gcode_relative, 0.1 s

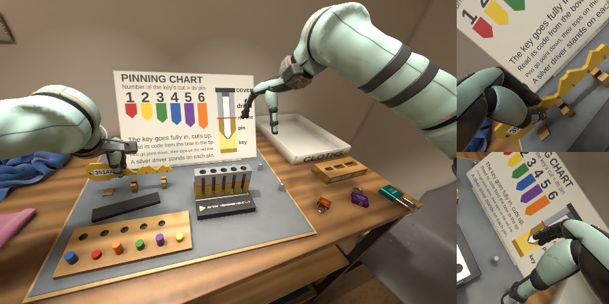R 607 -209 202, -4 3 -100, 92 38 -2, 81, tips 13 -10 103, 18 89 104, 3 90 105. L 623 114 79, 0 0 -100, -100 0 0, 0, tips 12 -32 104, 17 -44 106, 3 -46 105. Base. Head -16 17. Camera 257 -26 374, 78 -26 -57, -26 -96 9

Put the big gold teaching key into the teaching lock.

T2 G91 G1 X-12.6 Y-8.2 Z-4.9 A0.0 B-0.7 C-0.2 S0.0
